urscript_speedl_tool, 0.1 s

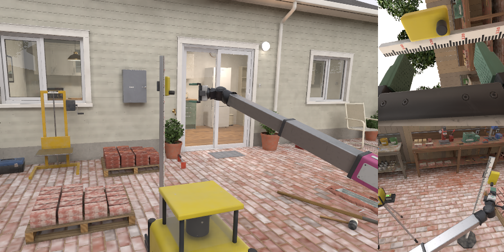R 15 53 1647, -99 0 17, 0 100 -1, 94. Camera 1335, 0 16 99, 100 -2 0

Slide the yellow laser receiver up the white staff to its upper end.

speedl(in_tool([0.001, 0.000, -0.001, 0.00, 0.00, 0.00]), a=5)
rq_move(0)
